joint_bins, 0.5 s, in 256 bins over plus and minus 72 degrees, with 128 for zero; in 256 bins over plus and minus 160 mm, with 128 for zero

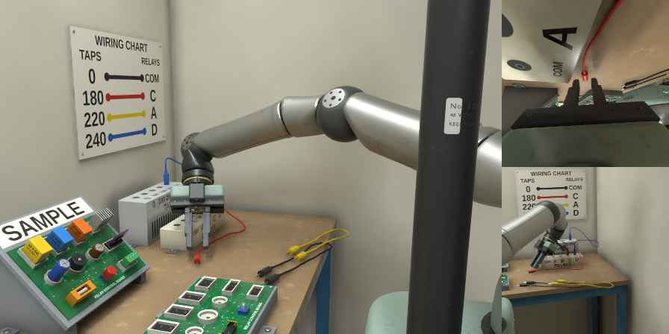R joints -46 72 42 48 -10 96 51, 251 562 35, -60 -25 -76, 38 -92 0, 22. Torso joints 456. Base. Camera -525 201 343, 94 30 -18, 30 -95 0

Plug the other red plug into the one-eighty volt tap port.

128 129 127 132 128 124 128 32 128 128 128 128
